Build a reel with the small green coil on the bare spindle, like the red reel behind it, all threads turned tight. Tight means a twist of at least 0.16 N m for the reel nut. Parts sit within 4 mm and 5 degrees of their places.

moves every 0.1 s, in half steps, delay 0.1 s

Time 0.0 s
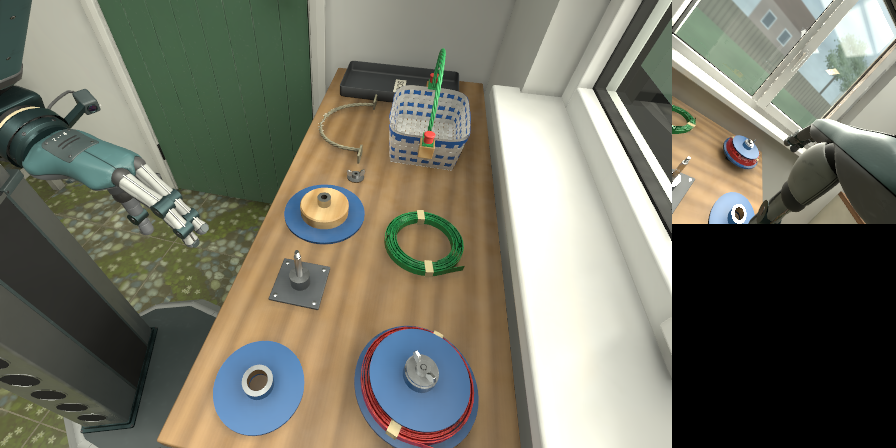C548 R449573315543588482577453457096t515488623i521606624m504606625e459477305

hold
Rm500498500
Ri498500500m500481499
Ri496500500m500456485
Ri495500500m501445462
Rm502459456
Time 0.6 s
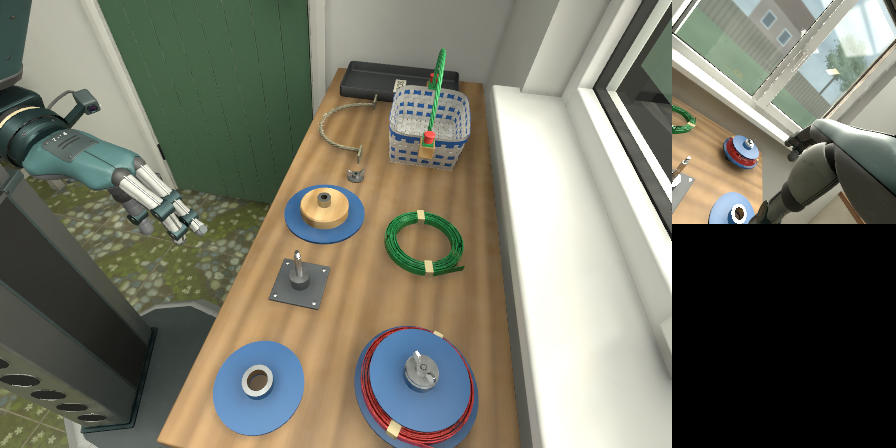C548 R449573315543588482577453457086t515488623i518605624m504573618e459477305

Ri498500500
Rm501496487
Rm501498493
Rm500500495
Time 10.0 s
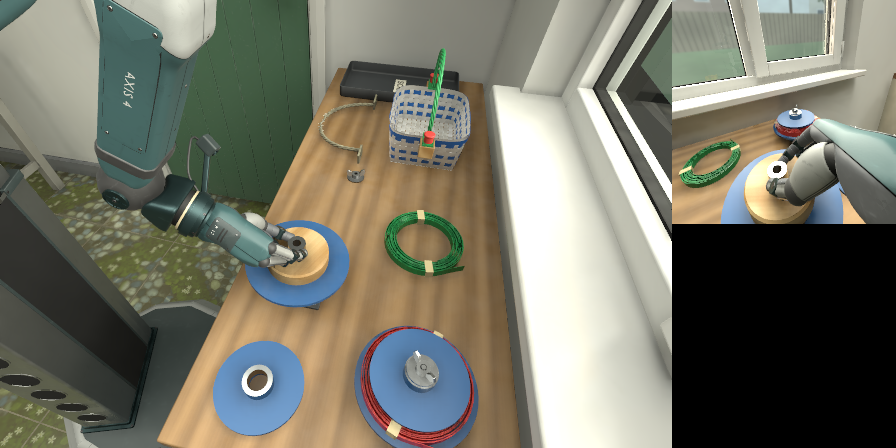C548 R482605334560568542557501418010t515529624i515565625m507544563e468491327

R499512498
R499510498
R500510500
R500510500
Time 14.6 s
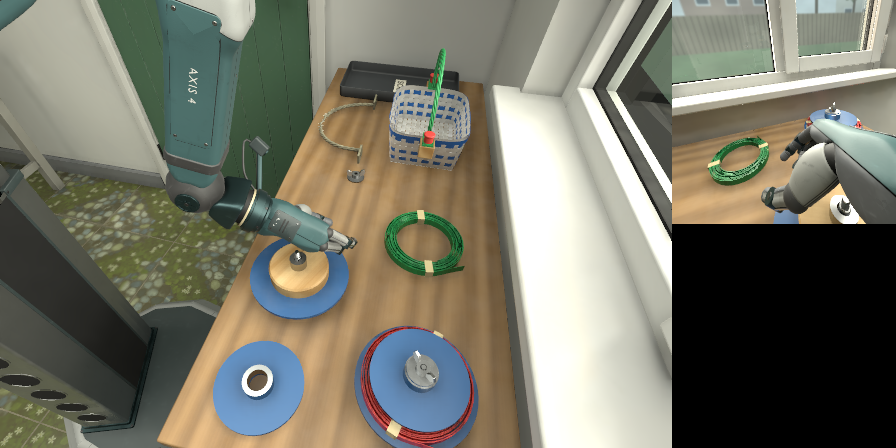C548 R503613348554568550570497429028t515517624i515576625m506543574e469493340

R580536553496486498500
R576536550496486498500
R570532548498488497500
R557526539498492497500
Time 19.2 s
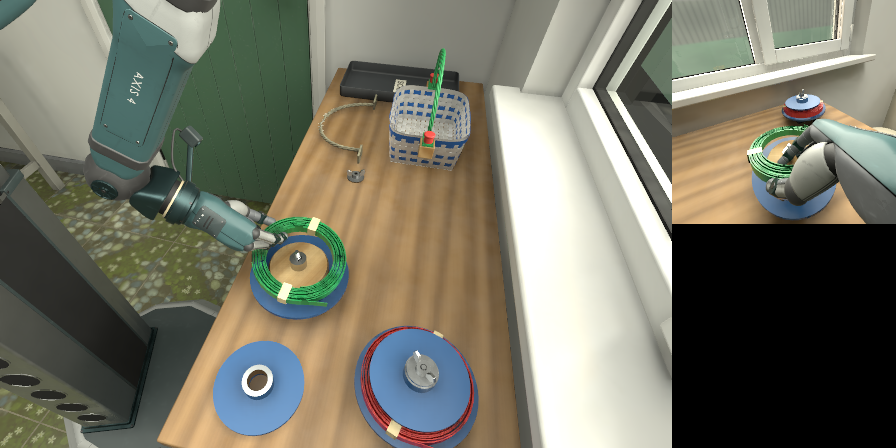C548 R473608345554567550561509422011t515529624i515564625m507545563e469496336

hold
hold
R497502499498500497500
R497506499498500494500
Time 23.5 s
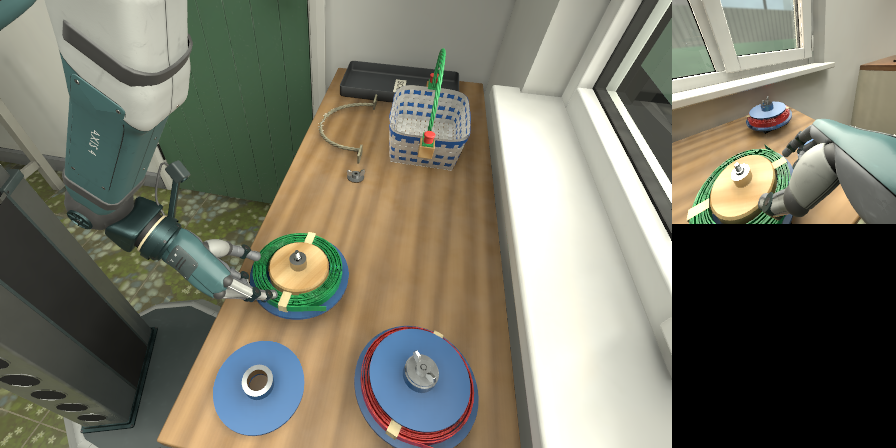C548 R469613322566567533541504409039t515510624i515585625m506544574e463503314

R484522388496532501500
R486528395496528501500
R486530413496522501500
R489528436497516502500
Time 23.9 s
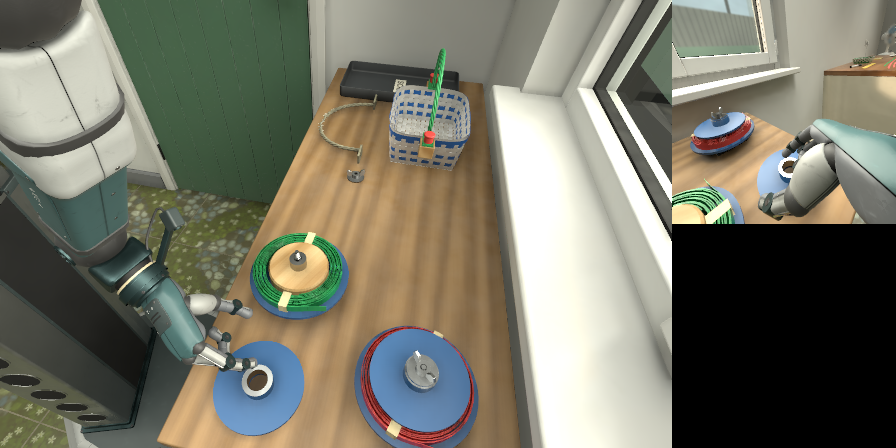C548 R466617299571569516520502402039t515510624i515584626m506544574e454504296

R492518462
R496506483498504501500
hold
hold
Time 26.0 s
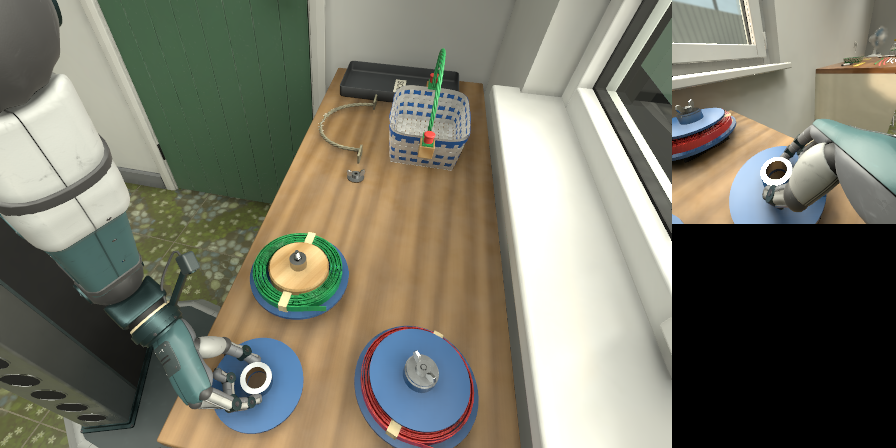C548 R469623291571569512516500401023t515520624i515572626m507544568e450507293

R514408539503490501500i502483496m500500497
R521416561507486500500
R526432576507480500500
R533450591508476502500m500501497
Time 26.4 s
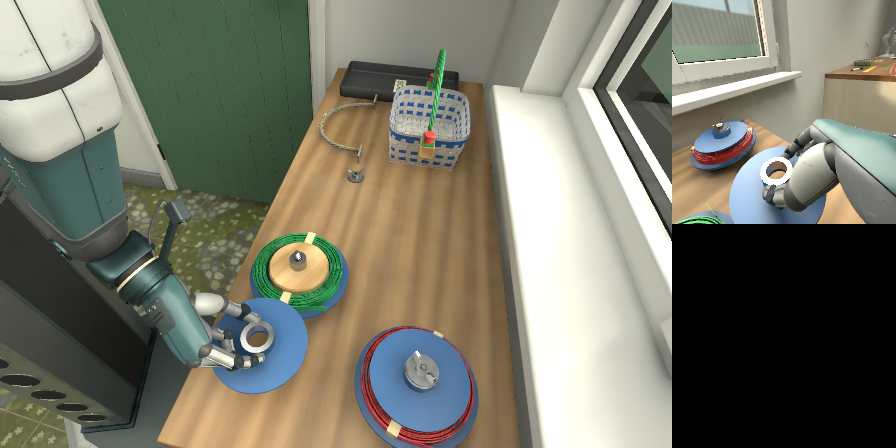C548 R472606302569570521526504403023t515520624i515572625m507544565e457490300

R536466598511474502500
R537474603511474502500
R534480599509474503500
R530500586507478503500
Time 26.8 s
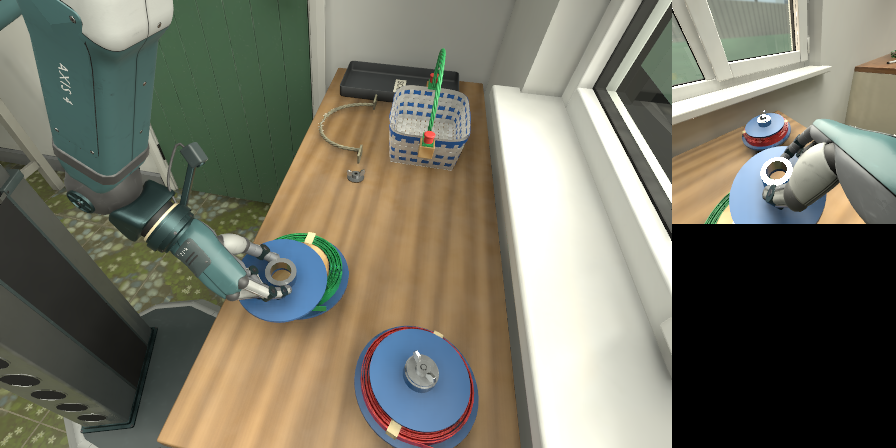C548 R478601321563569536541510409024t515520624i515572625m506545563e464483313

R522526567506482501500
R514540539504490502500
R505540516
R499524503
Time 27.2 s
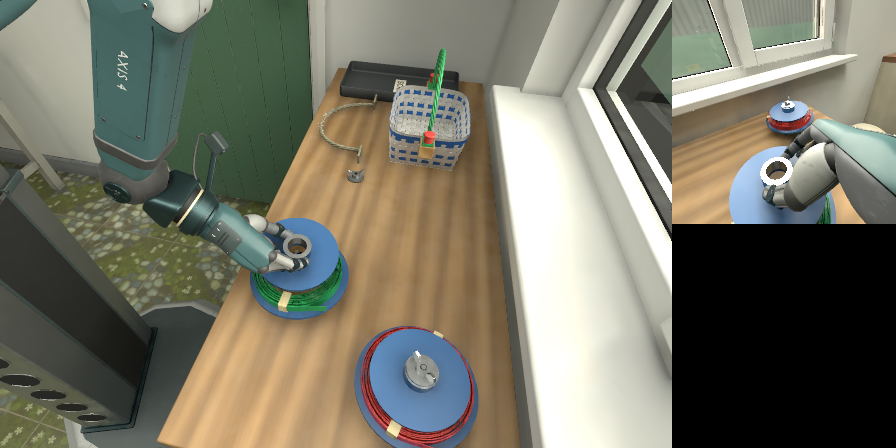C548 R482607332557569545550514415024t515520624i515572625m506545563e467487326

hold
R500500500
hold
hold
hold
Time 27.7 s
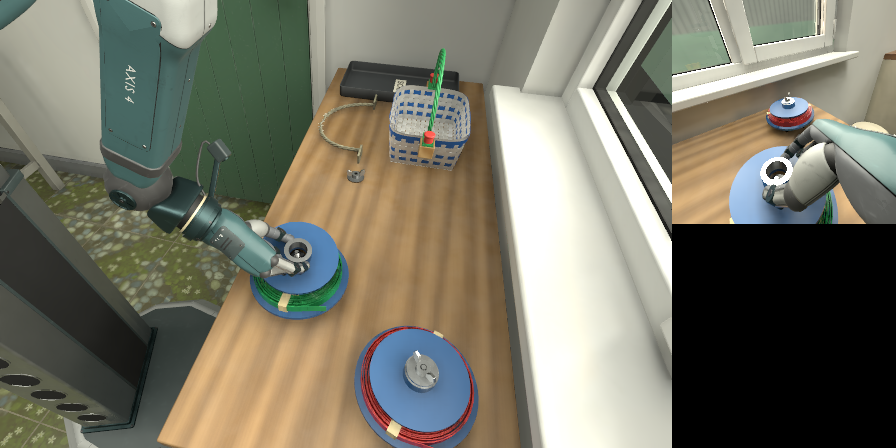C548 R482608333557569545550514415024t515520624i515572625m506545563e467488326

R500502500499500498500
R500506500499500496500
R500508500
R500508500501500497500
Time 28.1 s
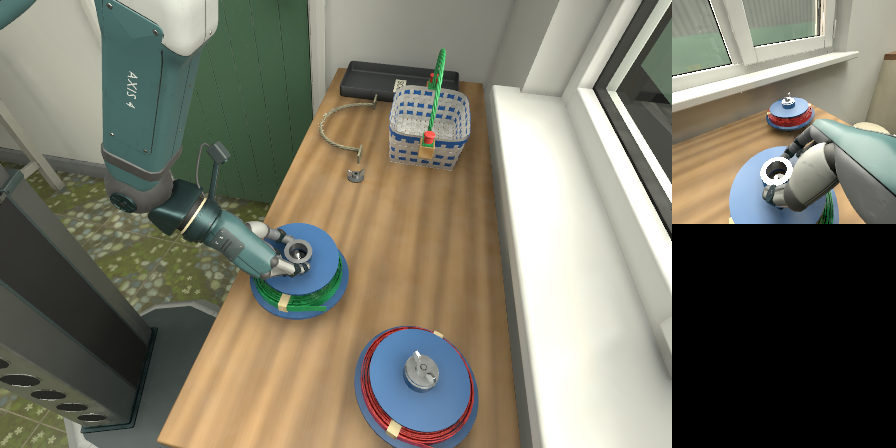C548 R482609333558568545550513415024t515520624i515572625m506545563e467490326

R497506502
R494504506498498497500
R496504508495494496500
R497504507492494496500
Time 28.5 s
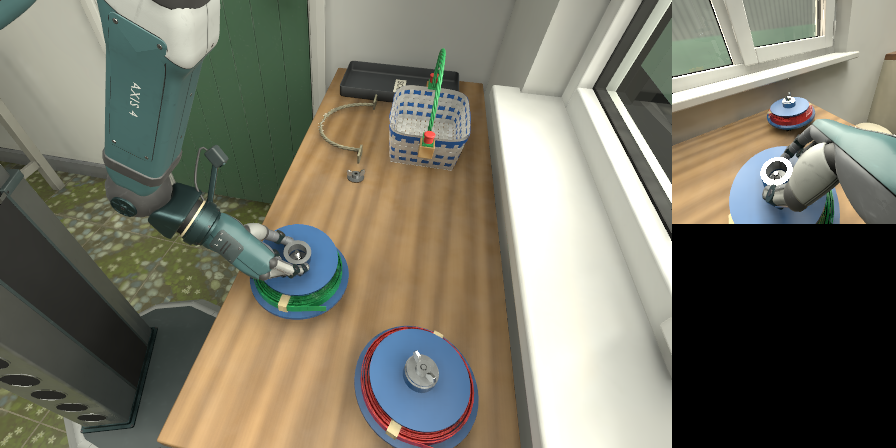C548 R481610333559567545551511415024t515520624i515572625m506545563e467492326

R499506503489492495500
R498508501487492492500
R500510500489494491500
R500512500494496494500
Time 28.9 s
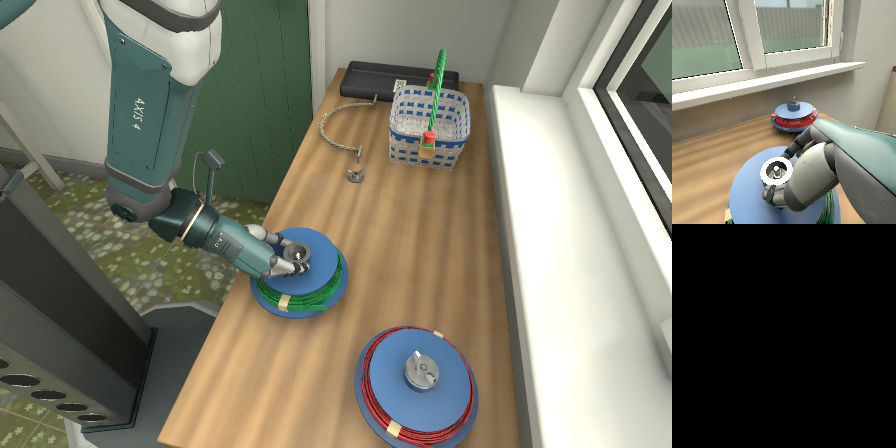C548 R481612334560568542557501418024t515520624i515572625m506545563e467498327

R502512499496498498500
R499510498
R499506498
R500502500
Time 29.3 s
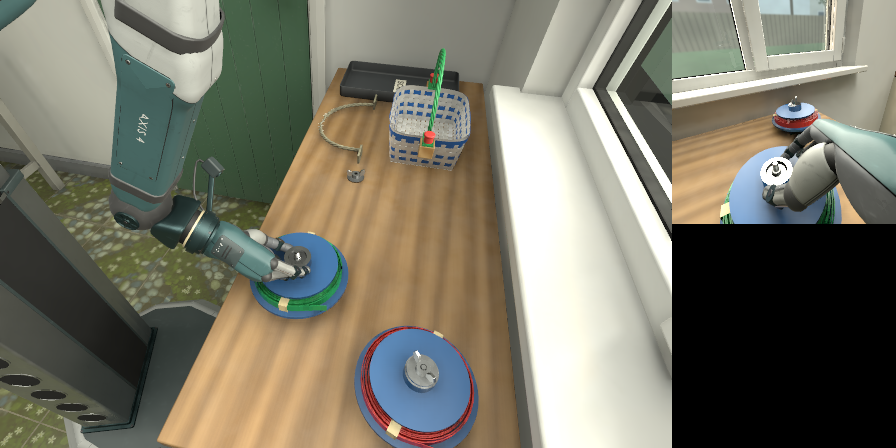C548 R481614334561568542557499418024t515520624i515572625m506545563e467501327

hold
Rt500516497
hold
R500502500t500514497i502486497
Rt500505500i501497501m500500501
Rt500492502i500515502m500499505
Rt500475501i500526500m500498508
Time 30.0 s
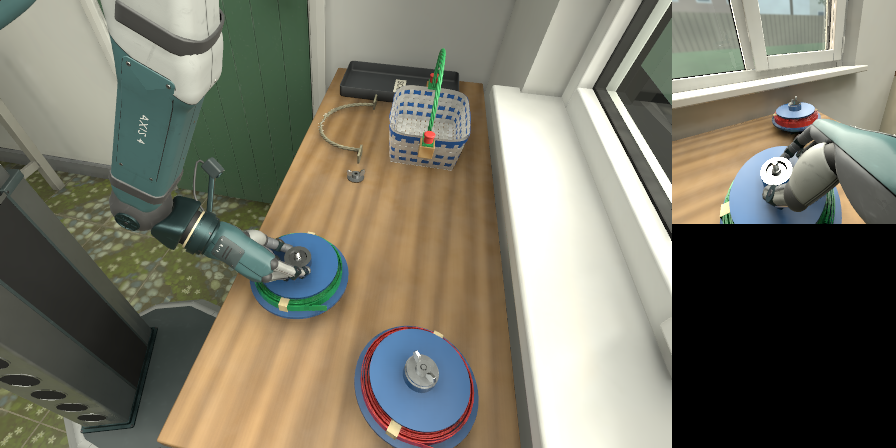C548 R481614334561568542557499418024t515520624i515573626m506545563e467501327

Rt499471499i500529497m500500506
Rt499480498i500520496m500500506
Rt500487497m500500505
Rt500494498
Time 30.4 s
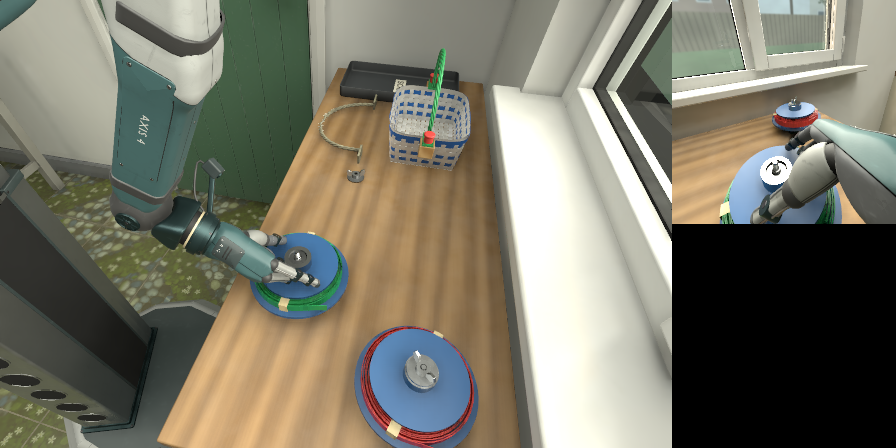C548 R481615334560568542557499418065t515493625i515603625m506544571e467501327

hold
R501482502t500514501i500489502
R502452503498498501500t500517500
R506446513492490503500t500515497i500487501
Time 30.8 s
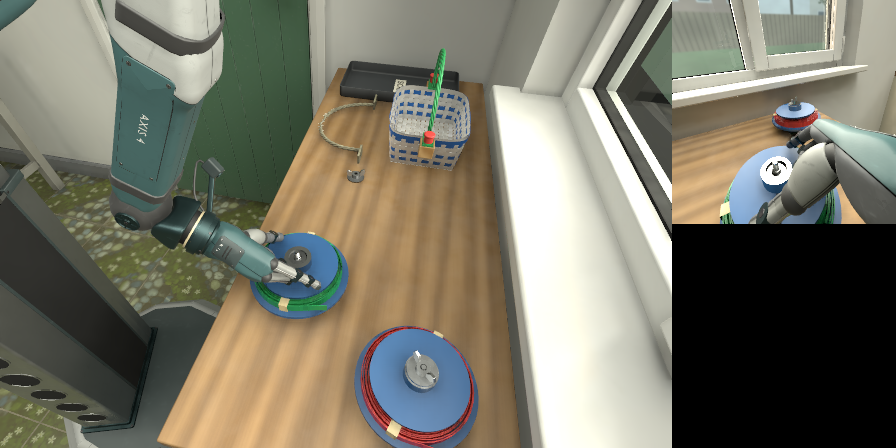C548 R481613334560568542557499418067t515491624i515603625m506543575e467500327

R513468527484480505500t500510491i500489493
R518492538480474506500t500511484i500490489
R520504542477472505500t501510486i501489483
R520508542477472505500t501511491i501490488
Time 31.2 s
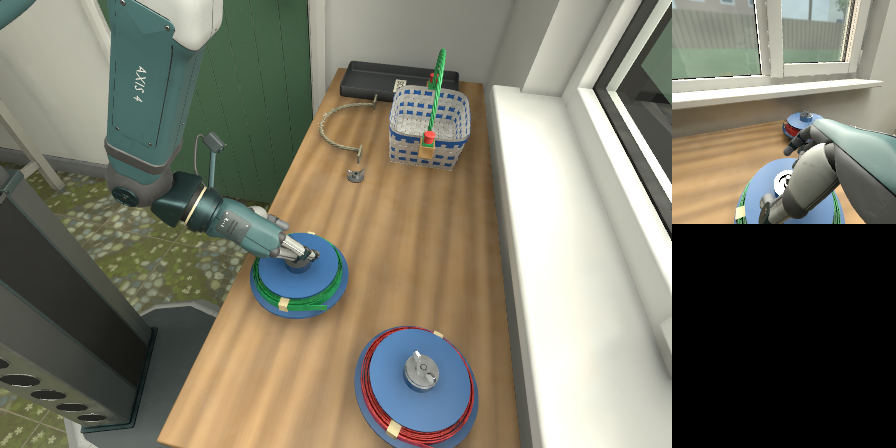C548 R483606338553574542567494426038t516511616i515585620m506543575e468490331

R519508543477472505500t501509496i502490493
R520508544478472507500t500501499i500500499m500500499
R520510544477472505500t500503499i501497499m500500498
R520510544479472504500t500501500i500496500m500501500
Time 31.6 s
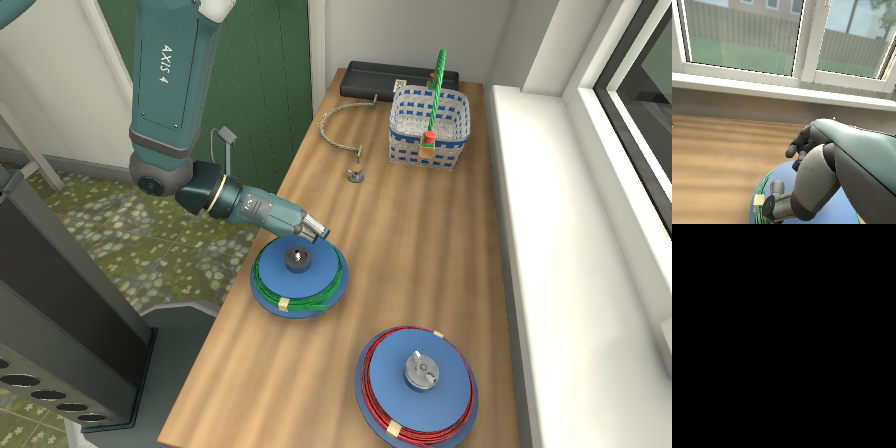C548 R487609347541583538581486443022t517521606i517574608m506543574e469487339

R517510544479472504500t500503500m500500501
R519508543478470503500
R519508543478470503500i500497499m500500499
R518510546478470503500t500504499i501494498m500500497
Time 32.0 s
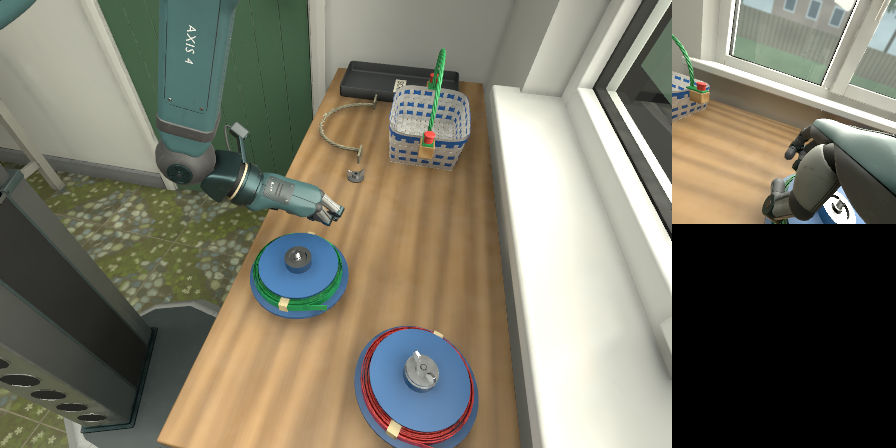C548 R491611357531590531592480467019t517523606i517570608m506543575e469485349

R518510546478472503500t500499500i500499500m499500500
R517510544479472502500t500499500i499502501m500500501
R517510544478472500500i499504501
R518510546478470500500
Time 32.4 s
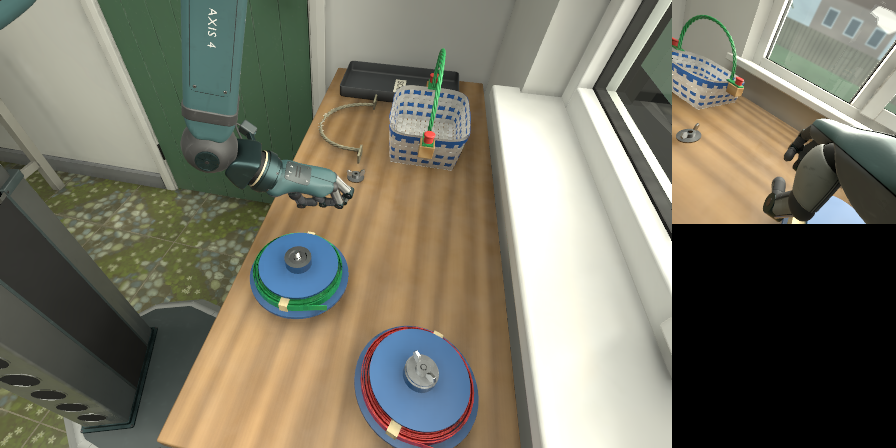C548 R494613364524594523597478487017t517524606i517568607m506543574e468484354

R518510546478470500500i500501500
R518510546478472500500
R515510545478472500500
R517510544478470500500
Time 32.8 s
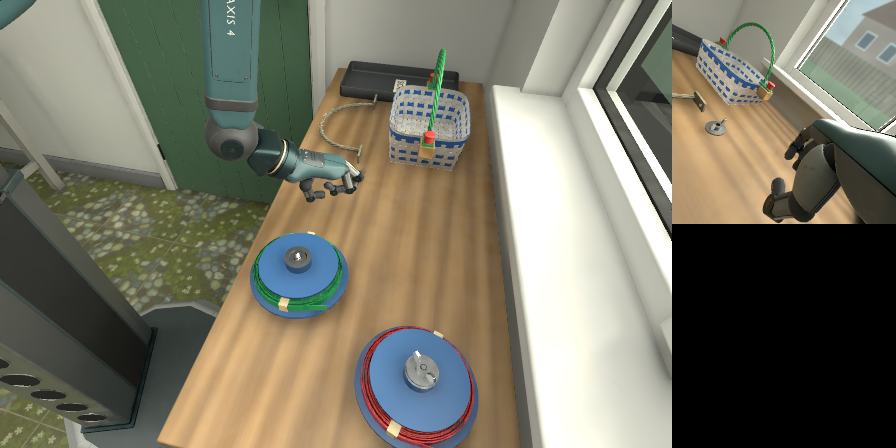C548 R498616373521597512597478512018t516523606i517570608m506544574e467483361

R518510546477470498500
R516512547479470497500
R516512547479472497500
R516512547480472499500
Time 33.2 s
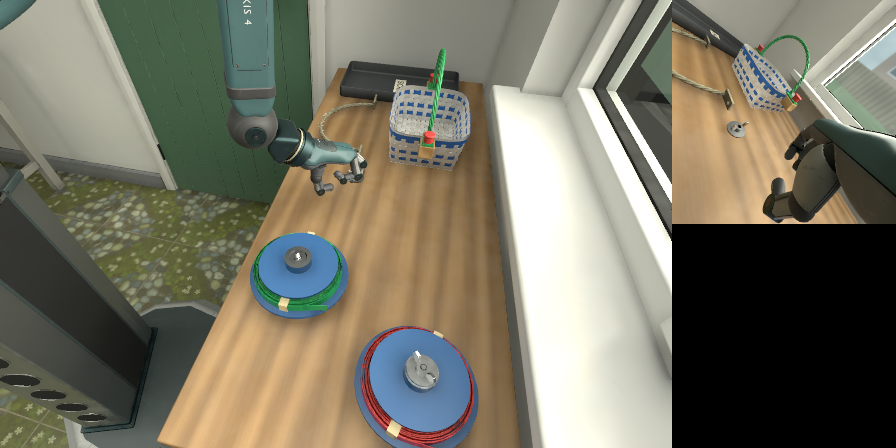C548 R502618382521598500591481536019t516523606i517570608m506544574e465484368

R516510547479472497500
R516510547479470497500
R515512548479470497500
R514512546481470496500
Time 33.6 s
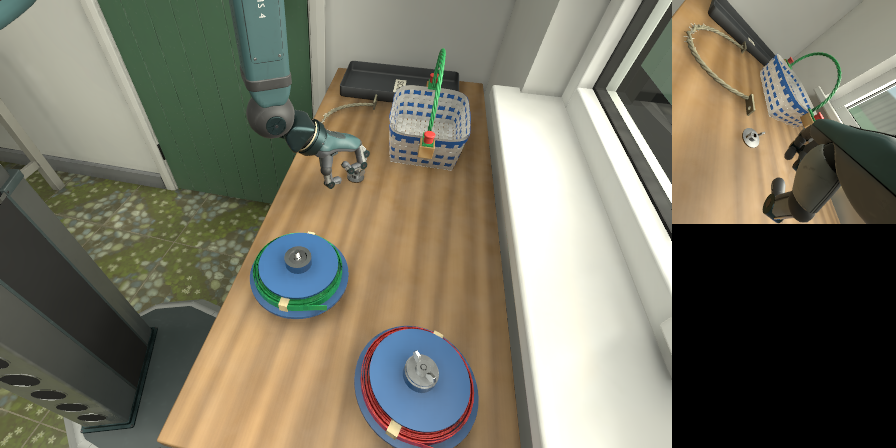C548 R506621392524596488579487559019t516523606i517570608m506544574e463486375

R514512546480470494500
R515512545480472494500
R515512545481472496500
R513510537483476497500
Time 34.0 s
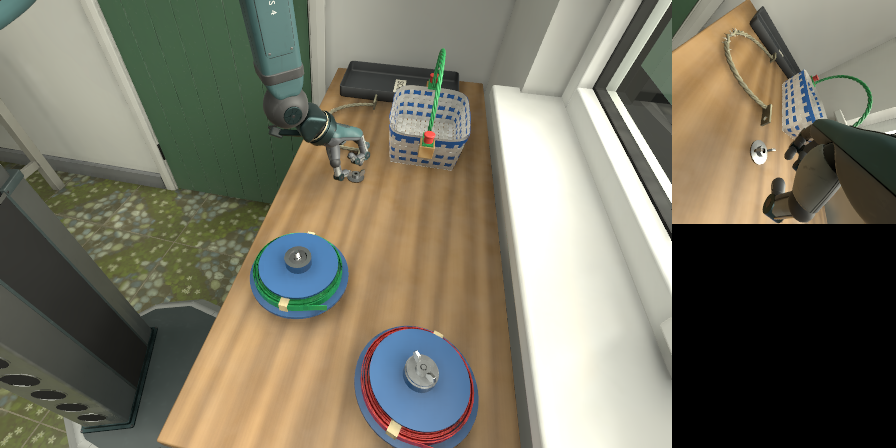C548 R509623400530593481566494575019t516523606i517570608m506544574e461488379

R507508529488482496500
R505504518493490497500
hold
hold
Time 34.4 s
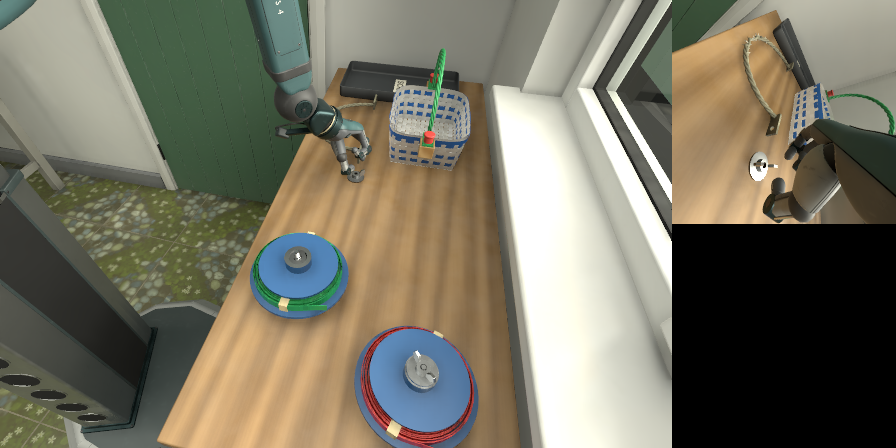C548 R512625406535591477555500583019t516523606i517570608m506544574e460491382

R498500501500500500500
hold
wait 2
R500522500
R499542498t501505500i501495500
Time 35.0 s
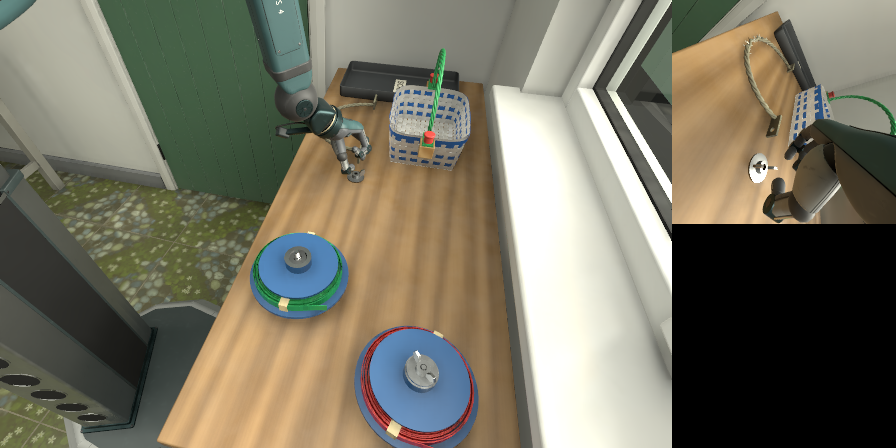C548 R511625407535591477555500583019t516523606i517570608m506544574e460491382

R499546498
R500534500i501495500
R500520500i500495500
Rt500501500i500495500
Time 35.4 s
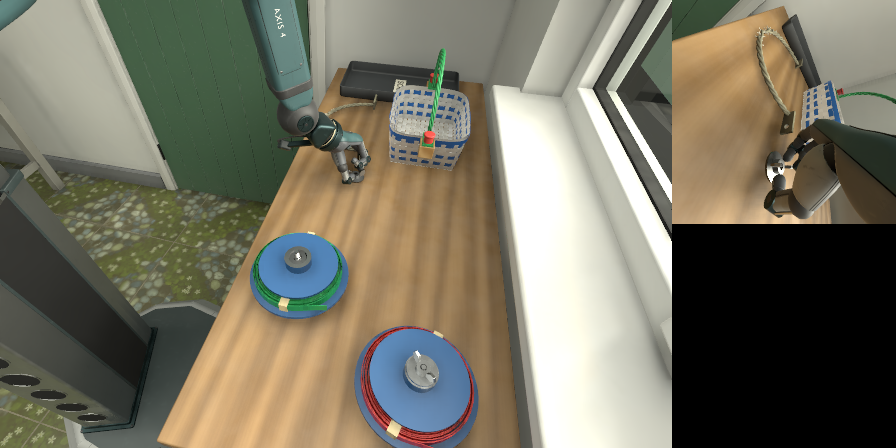C548 R511633406535591477555500583012t517528606i518565608m506544574e459499382

Rt500502500i500495500
Rt500503500i500496501
Rt500504500i500496501
Rt500500499i500499500
